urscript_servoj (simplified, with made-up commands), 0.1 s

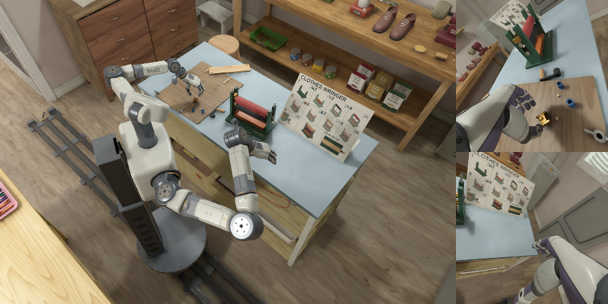R joints 111 53 -76 124 -99 102 -102, 462 -193 1151, 0 0 -100, 99 -17 0, 96, tips 15 -12 123, 21 106 124, 4 106 125, -13 107 122, -28 104 102. L joints 92 107 -100 107 107 -51 -34, 393 520 918, 0 0 -100, -90 43 0, 39, tips 15 -20 124, 21 -74 125, 4 -74 126, -13 -74 121, -27 -76 109. Torso joints 658. Base. Camera 55 -871 2293, 21 54 -81, 93 -37 0
right: servoj([1.9423, 0.9171, -1.3262, 2.1706, -1.7248, 1.7797, -1.7802])
right: rq_move(0)
right: set_thumb([0.015, -0.012, 0.123])
right: set_index([0.021, 0.106, 0.124])
right: set_middle([0.004, 0.106, 0.125])
right: set_ring([-0.013, 0.107, 0.122])
right: set_little([-0.028, 0.104, 0.102])
left: servoj([1.6115, 1.8749, -1.7375, 1.8628, 1.8673, -0.8825, -0.5966])
left: rq_move(150)
left: set_thumb([0.015, -0.020, 0.124])
left: set_index([0.021, -0.074, 0.125])
left: set_middle([0.004, -0.074, 0.126])
left: set_ring([-0.013, -0.074, 0.121])
left: set_little([-0.027, -0.076, 0.109])
set_torso([0.658])
set_base([0.000, 0.000, 0.0000])

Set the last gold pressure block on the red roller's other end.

left: servoj([1.6093, 1.8735, -1.7423, 1.8617, 1.8676, -0.8764, -0.5994])
left: set_thumb([0.015, -0.019, 0.124])
left: set_middle([0.004, -0.074, 0.125])
left: set_ring([-0.013, -0.075, 0.121])
set_base([0.000, 0.000, 0.0001])
